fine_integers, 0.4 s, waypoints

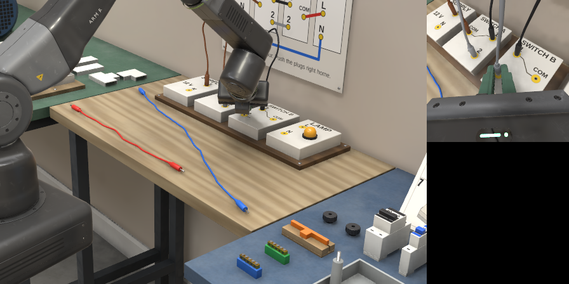R 721 -39 871, 66 43 -62, 55 -84 1, 11. Base. Camera -528 -939 1473, 71 57 -41, 63 -77 3
72114,-3859,87130,-25138,-7559,-12231,1082,0,0,0

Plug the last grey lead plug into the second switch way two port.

71980,-3828,84982,-25159,-7566,-12200,4,11,-5,-1
